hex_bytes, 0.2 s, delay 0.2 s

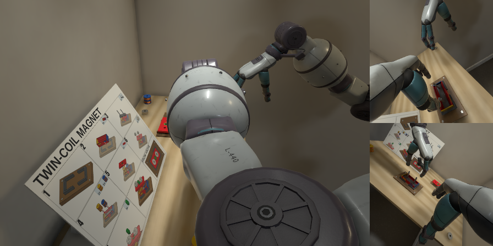R 240 417 828, 0 100 0, -100 0 -7, 119, tips 21 -14 152, 30 130 154, 6 130 155. L 75 445 671, 0 100 0, -14 0 -99, 50, tips 21 -10 153, 21 -106 155, 9 -55 93. Base. Camera 570, 0 54 84, 100 0 0

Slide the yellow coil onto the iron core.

8008008008008008000008008008008008008008008008007FF96880C800800800B1980179F800800854800800800800800800800
